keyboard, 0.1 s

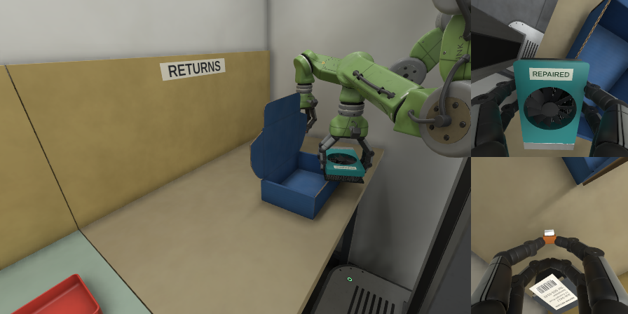R 253 295 896, -1 100 1, -97 -1 -25, 12, tips 18 -13 145, 18 15 145, -18 5 141, -18 -3 141. L 293 309 589, 0 100 1, -97 0 26, 89, tips 19 54 147, 18 -51 147, -18 -51 146, -18 54 147. Base. Camera 1207, -3 41 91, 100 7 0

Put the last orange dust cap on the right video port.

R> d19 r1 s15 e3 x12 L> x15
